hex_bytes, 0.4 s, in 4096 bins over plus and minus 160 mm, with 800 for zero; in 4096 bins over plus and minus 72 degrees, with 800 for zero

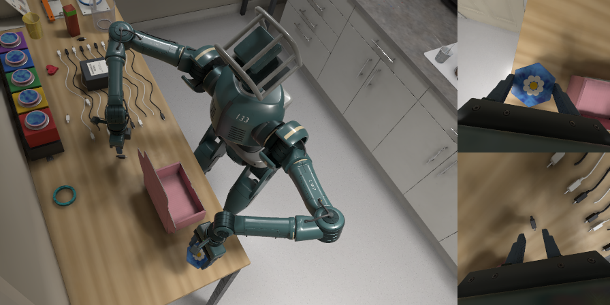R -201 1329 834, 1 100 2, 1 -2 100, 34. L 115 1269 407, -25 96 -14, -49 0 87, 77. Base. Camera 1415, 14 83 53, 99 -17 0

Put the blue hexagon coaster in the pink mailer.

800800800800800800B025C6BCE7B27EA7FA85263C800800800
